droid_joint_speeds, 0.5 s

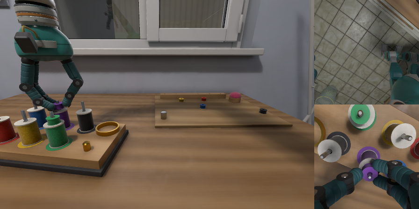R joints 115 42 -81 86 94 -85 -9, 541 -35 96, 1 0 -100, 21 98 0, 11, tips 0 -13 145, 12 15 147, -12 15 147. L joints 29 142 20 77 -40 115 -74, 369 379 480, 0 0 -100, 0 -100 0, 126, tips 0 75 145, 12 -74 147, -12 -74 147. Torso joints 389. Base. Head -34 20. Camera 174 -52 195, 78 -53 -34, -56 -83 0

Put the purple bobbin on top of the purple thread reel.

[-0.01, 0.00, 0.00, 0.00, -0.01, 0.01, 0.00, 0.84, 0.000, -0.026, 0.007, 0.000, 0.024, 0.005, 0.000, 0.025, 0.005, 0.00, 0.00, 0.00, 0.00, 0.00, 0.00, 0.00, 0.00, 0.000, 0.000, 0.000, 0.000, 0.000, 0.000, 0.000, 0.000, 0.000, 0.000, 0.000, 0.000, 0.000, 0.00, 0.00]
